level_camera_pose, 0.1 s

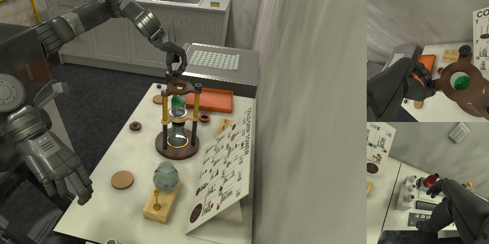R -219 461 363, 0 100 0, 83 0 -55, 69, tips 16 5 124, 21 90 125, 4 89 125, -10 40 66, -21 39 60. L -12 479 944, 0 100 0, -86 0 -52, 21, tips 15 -31 126, 22 -66 124, 3 -67 123, -10 -40 66, -22 -39 59. Base. Camera 803, 3 61 79, 100 -4 0
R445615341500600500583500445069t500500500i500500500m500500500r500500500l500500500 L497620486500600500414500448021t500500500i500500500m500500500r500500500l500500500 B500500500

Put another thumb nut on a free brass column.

Rm500499501 L497620486500600500403500476006t500493499i500503499m500504499
